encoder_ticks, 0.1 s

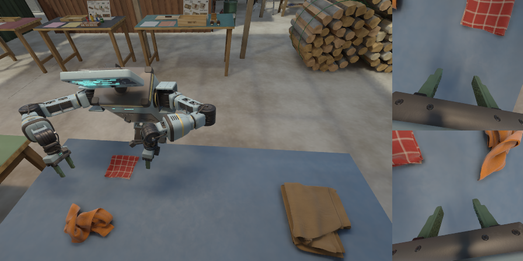R joints 131 52 -90 108 -92 76 -34, 560 -217 931, 31 19 -93, 95 -1 31, 61. L joints 137 55 -91 113 103 -83 -33, 488 221 953, 9 -21 -97, -100 1 -10, 61. Torso joints 329. Base. Camera 998 541 1736, -69 -9 -72, -9 100 -4
3537,2639,1024,3281,1001,2907,1663,61,3602,2678,1012,3337,3224,1099,1678,61,329,0,0,2048

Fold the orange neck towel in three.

3532,2605,986,3275,883,2838,1706,61,3604,2678,1014,3337,3226,1098,1678,61,328,0,0,2048
